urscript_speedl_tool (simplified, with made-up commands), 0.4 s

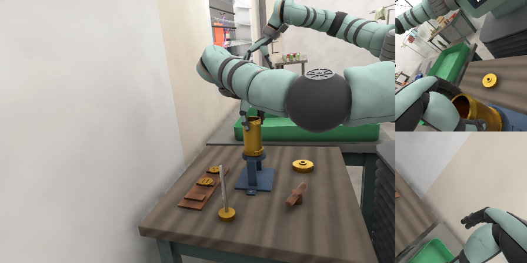R 211 97 952, 0 100 0, -95 0 30, 81, tips 13 -10 103, 18 89 104, 3 90 105. L 122 215 666, 0 100 0, -80 0 -60, 50, tips 24 -10 104, 18 -71 105, 3 -73 105. Camera 391, -4 31 95, 99 14 0

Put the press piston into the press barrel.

right: speedl(in_tool([0.000, -0.001, 0.000, 0.00, 0.00, 0.00]), a=5)
right: rq_move(0)
right: set_thumb([0.000, 0.000, 0.000])
right: set_index([0.000, 0.000, 0.000])
right: set_middle([0.000, 0.000, 0.000])
left: speedl(in_tool([0.001, -0.001, 0.000, 0.01, 0.00, 0.01]), a=5)
left: rq_move(58)
left: set_thumb([-0.017, -0.003, 0.001])
left: set_index([0.000, 0.003, 0.001])
left: set_middle([0.000, 0.008, 0.000])
